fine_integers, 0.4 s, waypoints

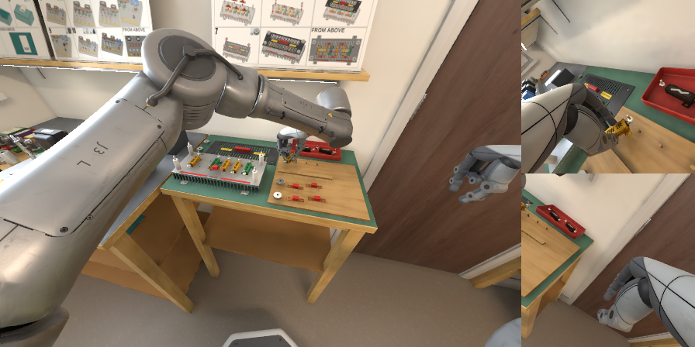R 367 -474 137, 0 1 -100, 95 -31 0, 8, tips 16 33 134, 16 68 136, 7 47 80, -11 43 71. L 647 -157 56, 0 0 -100, -69 -72 0, 11, tips 16 -36 134, 25 -63 136, 7 -64 135, -11 -43 66. Base. Head -5 41. Camera 139 -11 421, 75 -6 -65, -8 -100 0
36680,-47440,13742,-25400,-18431,-77,849,1565,3286,13407,1647,6798,13567,701,4711,8010,-1103,4326,7100,64737,-15733,5592,-29117,11705,70,1118,1616,-3596,13405,2542,-6309,13566,705,-6360,13487,-1078,-4339,6579,0,0,0,-823,7078

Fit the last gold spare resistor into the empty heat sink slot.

36641,-47434,13825,-25413,-18440,-74,924,1550,3296,13406,1634,6775,13560,696,4715,8025,-1105,4325,7109,60084,-9670,12316,-29895,9564,11,0,1710,-5056,12890,2380,-5422,13270,659,-5704,13213,-1082,-4525,6078,3,8,8,-818,7078
